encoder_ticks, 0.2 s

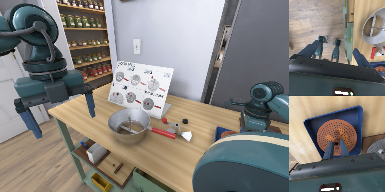R joints -63 46 85 115 79 -111 -41, 129 -580 74, 0 0 -100, 36 -93 0, 21. L joints 117 3 -89 78 -64 98 -103, 413 -60 251, 0 0 -100, 0 -100 0, 110. Torso joints 356. Base. Camera 100 -57 452, 69 -56 -47, -63 -78 0
1328,2570,3016,3359,2948,788,1583,21,3375,2081,1035,2933,1316,3158,875,110,356,0,0,2048

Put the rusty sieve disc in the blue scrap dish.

1351,2546,2974,3358,2913,808,1563,0,3375,2081,1035,2933,1316,3158,875,110,357,0,0,2048
